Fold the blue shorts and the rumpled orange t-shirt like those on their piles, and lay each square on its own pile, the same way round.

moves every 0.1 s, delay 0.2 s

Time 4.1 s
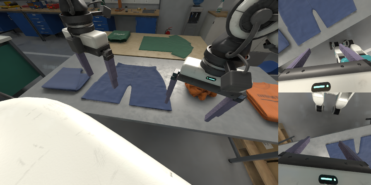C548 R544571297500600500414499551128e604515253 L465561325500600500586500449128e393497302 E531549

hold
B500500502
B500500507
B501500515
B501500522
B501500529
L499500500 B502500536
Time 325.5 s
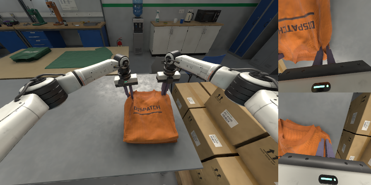C544 R545617368500600501600500509007e582543303 L488617360510599501401510491014e431549303 E500545

R500485500 L496492499500500499500
R500482500500500500513 L496487500500500498525
R501480500 L497483500501500497500
R502480499500500500525 L496482499500500497516
R503481498500500503500 L495482497500500498500
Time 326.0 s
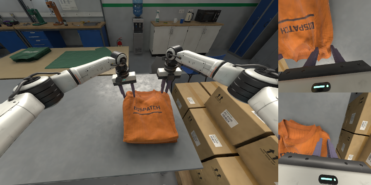C544 R545611368500600501600500509020e583541303 L486614359512599501401512491054e428547303 E500545

R504483496499500506522 L493482496500500498511
R505484493499500507500 L493482494500500498500
R506485491499500506514 L491484493500500498509
R506487489499500505500 L491485492
R506488489499500504514 L491485491500500498508
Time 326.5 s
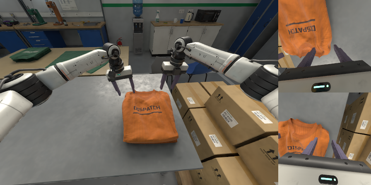C544 R547600366492600500599508509073e589537301 L482603357517599502402517491089e421544301 E500545

R506487489499499505500 L491485491
R507487489499500504512 L491485491500500499508
R507489489499500504500 L492484491
R506489489499500504507 L491485491499501499504
R505491491499500503500 L492489492499500499500
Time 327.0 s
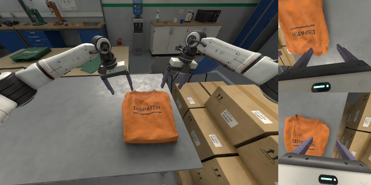C544 R551593360483599499598517509103e599536297 L478594352519598503402520491106e413542299 E500545

R504494494500500502500 L495492495500500499500
R502497497 L498496498
hold
L500500500
hold
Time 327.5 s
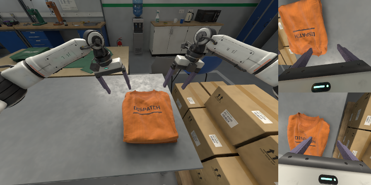C544 R553589356479598499597521509110e605535294 L475589349521598502403521492110e408540297 E500545

R500500499 L499500498
R502498492 L497498492
R504497484500500500503 L494497484500500500504
R507495474 L490495474
R508493468499500500506e524495481 L486493467499500500506
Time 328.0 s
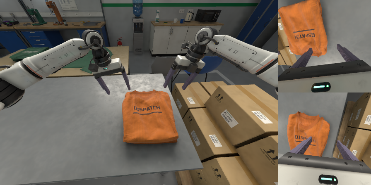C544 R554588354479598498597521509110e606535293 L474589347521598502403521492110e407540296 E500545

R509492465e524494479 L485492464
R508493464499500500509e523498478 L485493464499500500506
R509494464 L486493464
R509492465 L486492464
R509492465 L485492464
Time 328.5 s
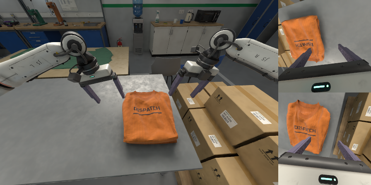C544 R558586336479598498597521509119e619535282 L466587329521598502403521491119e394541287 E500545

R509493465500499500505 L485493464499500500505
R508493464 L485493464
R509493464499500500500 L485492465
R509492465 L486492465
R508492466499500500504 L486493465499500500504
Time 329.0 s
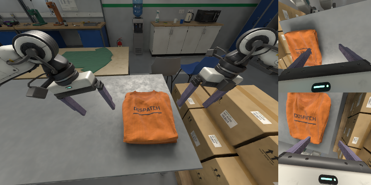C544 R563582316479598499597521509124e629535269 L458582309521598502403521491124e381539275 E500545

R507494472 L489494472
R505496481 L492496480
R502499491 L496498490
R500500497
hold
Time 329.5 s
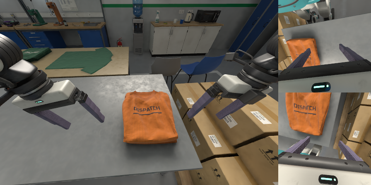C544 R567579302479598499597521509128e636533256 L452579294521598502403521491128e373537263 E500545

hold
E502500
E516495
E543486
E577475
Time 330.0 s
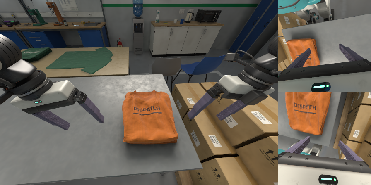C544 R567579301479598498597521508128e636533255 L452579294521598501403521492128e373537263 E500545

E608465
E630458
E640455
E637456
E622461
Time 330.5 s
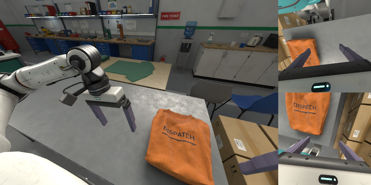C535 R592582259481598508589521460128e630536186 L488582308519598491410521539128e404540320 E529536

E595470
E560481
hold
hold
hold
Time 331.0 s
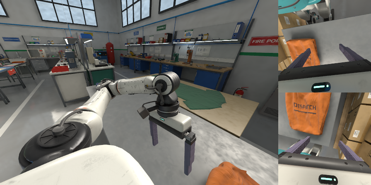C524 R594586206488598517555521419128e587540124 L531586303511598483445521581128e466543357 E561525

hold
hold
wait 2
Le501504500
Le506513499
Le507518499
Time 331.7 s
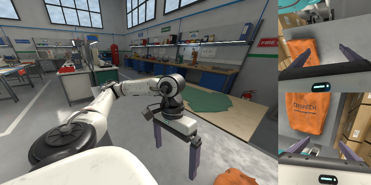C524 R593586204489598517553521418128e585540122 L533586302511598482447521582128e469543357 E562525

Le509521498
Le511523497
Le514525495
Le514526494
Le515526492
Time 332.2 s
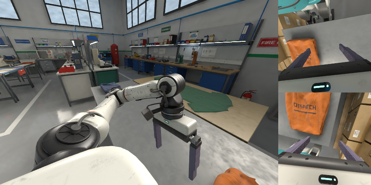C524 R593586204489598517553521418128e585540122 L533586302511598482447521582128e473553356 E562525

Le514524492
hold
hold
hold
hold
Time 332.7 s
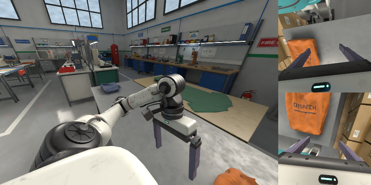C524 R593586204489598517553521418128e585540122 L533586302511598482447521582128e479565353 E562525

hold
hold
hold
hold
hold
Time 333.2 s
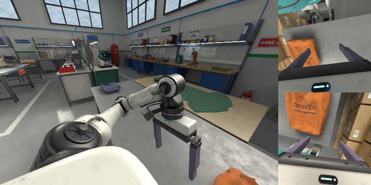C524 R593586204489598517553521418128e585540122 L533586302511598482447521582128e480565353 E562525

hold
hold
hold
hold
hold
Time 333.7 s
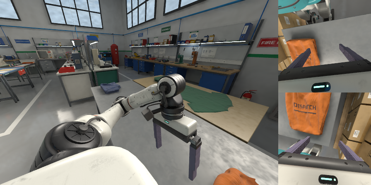C524 R593586204489598517553521418128e585540122 L533586302511598482447521582128e480565353 E562525

done
